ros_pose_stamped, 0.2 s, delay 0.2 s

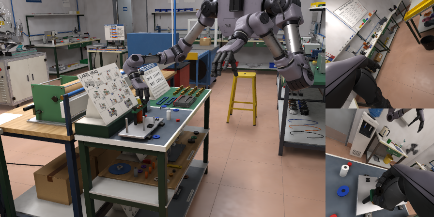R 391 -421 938, 0 4 -100, -1 100 4, 21, tips 15 29 124, 22 64 125, 5 66 124, -11 40 64, -27 38 57. L 438 231 1196, 13 16 -98, -99 11 -12, 96, tips 15 12 123, 26 -105 124, 5 -106 125, -16 -106 122, -40 -102 103. Base. Camera 1345 1000 1424, -58 -76 -30, -79 62 -2
right_pose: {position: {x: 0.3908, y: -0.4208, z: 0.9383}, orientation: {x: -0.003, y: 1.000, z: 0.020, w: 0.000}}
right_gripper: {position: 0.0207}
right_thumb: {thumb_x: 0.0151, thumb_y: 0.0292, thumb_z: 0.1238}
right_index: {index_x: 0.0220, index_y: 0.0638, index_z: 0.1249}
right_middle: {middle_x: 0.0050, middle_y: 0.0659, middle_z: 0.1244}
right_ring: {ring_x: -0.0113, ring_y: 0.0398, ring_z: 0.0635}
right_little: {little_x: -0.0272, little_y: 0.0381, little_z: 0.0566}
left_pose: {position: {x: 0.4384, y: 0.2308, z: 1.1957}, orientation: {x: -0.668, y: 0.737, z: 0.015, w: 0.104}}
left_gripper: {position: 0.0960}
left_thumb: {thumb_x: 0.0150, thumb_y: 0.0120, thumb_z: 0.1231}
left_index: {index_x: 0.0259, index_y: -0.1054, index_z: 0.1244}
left_middle: {middle_x: 0.0050, middle_y: -0.1062, middle_z: 0.1253}
left_ring: {ring_x: -0.0161, ring_y: -0.1063, ring_z: 0.1217}
left_little: {little_x: -0.0397, little_y: -0.1020, little_z: 0.1032}
base: {forward: 0.0000, left: 0.0000, turn_left: 0.000}

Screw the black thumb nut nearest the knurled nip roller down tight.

right_pose: {position: {x: 0.3903, y: -0.4201, z: 0.9378}, orientation: {x: 0.421, y: 0.907, z: 0.013, w: 0.008}}
right_gripper: {position: 0.0058}
right_thumb: {thumb_x: 0.0166, thumb_y: 0.0427, thumb_z: 0.1201}
right_index: {index_x: 0.0211, index_y: 0.0568, index_z: 0.1227}
right_middle: {middle_x: 0.0050, middle_y: 0.0597, middle_z: 0.1223}
right_ring: {ring_x: -0.0114, ring_y: 0.0401, ring_z: 0.0589}
right_little: {little_x: -0.0272, little_y: 0.0386, little_z: 0.0536}
left_pose: {position: {x: 0.4381, y: 0.2305, z: 1.1956}, orientation: {x: -0.668, y: 0.737, z: 0.015, w: 0.104}}
base: {forward: -0.0001, left: 0.0002, turn_left: 0.000}
